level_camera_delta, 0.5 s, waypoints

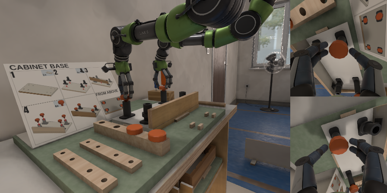R 94 114 899, 9 99 -11, 62 -14 -77, 53, tips 0 -36 145, 12 35 146, -12 35 146. L -91 114 674, 6 99 -13, -41 15 90, 53, tips 0 35 145, 12 -34 146, -12 -35 146. Base. Camera 1077, -1 18 98, 100 6 0

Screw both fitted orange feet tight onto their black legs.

R499500501500482501501t500500500i500500500m500500500 L500500501501482501501t500500500i500500500m500501500 B500500500
